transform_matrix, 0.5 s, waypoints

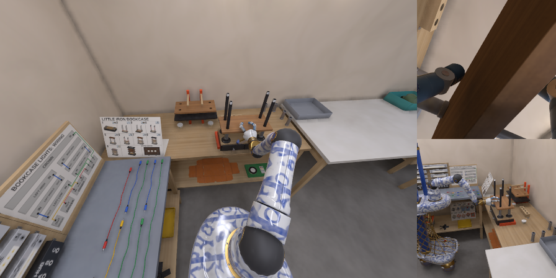R 759 -199 962, 100 -1 -2, 2 0 100, 45, tips 0 -34 147, 24 14 146, -25 15 146. Base. Head -6 46. Camera 21 143 1609, 69 -7 -72, -10 -100 0
matrix: 0.008 0.023 1.000 0.759 1.000 0.005 -0.008 -0.199 -0.005 1.000 -0.023 0.962; gripper: 0.045; thumb: 0.000 -0.034 0.147; index: 0.024 0.014 0.146; middle: -0.025 0.015 0.146
base: 0.000 0.000 0.000
head: -0.100 0.797

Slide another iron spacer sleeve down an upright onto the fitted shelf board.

matrix: 0.011 0.029 1.000 0.663 0.998 -0.058 -0.009 -0.210 0.058 0.998 -0.029 0.959; gripper: 0.044; thumb: 0.000 -0.030 0.147; index: 0.026 0.015 0.147; middle: -0.025 0.016 0.146
